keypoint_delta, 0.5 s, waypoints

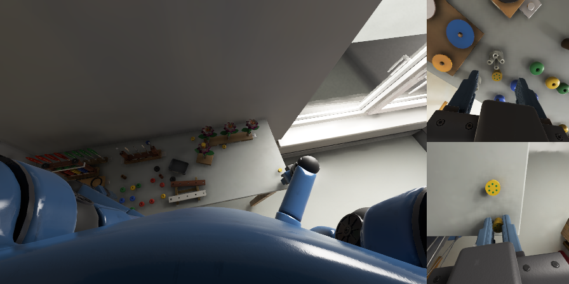R 368 848 232, -1 100 0, 93 1 36, 17. L -492 820 127, 0 100 0, 76 0 65, 63. Base. Head 3 62. Camera 869, 0 88 47, 100 0 0

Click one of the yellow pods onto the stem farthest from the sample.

R489444519508501502493501498 L500500500 B500500500 E500500
